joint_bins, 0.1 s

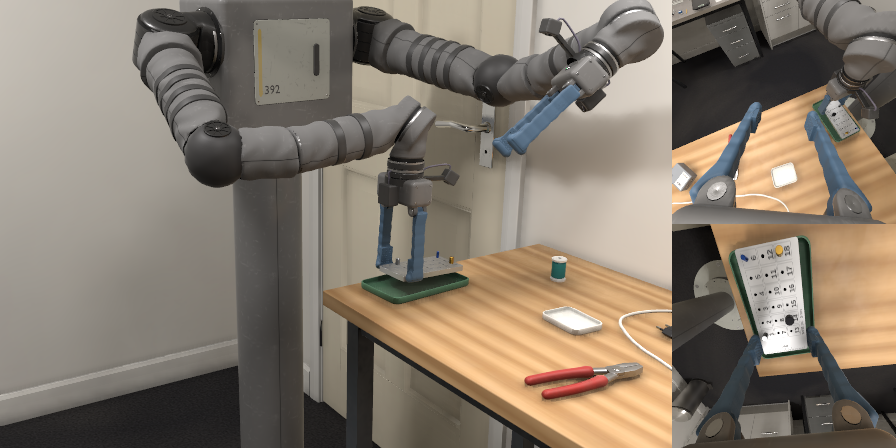R joints 66 18 -81 103 110 -122 -143, 443 -10 47, 0 -5 -100, 100 -5 0, 69. L joints 75 7 -28 44 141 -144 142, 641 37 293, -28 -70 -66, -80 55 -24, 70. Camera 1452 -921 522, -76 58 -28, 61 80 0

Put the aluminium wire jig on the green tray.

126 129 128 128 126 129 126 122 128 128 128 128 128 128 128 143
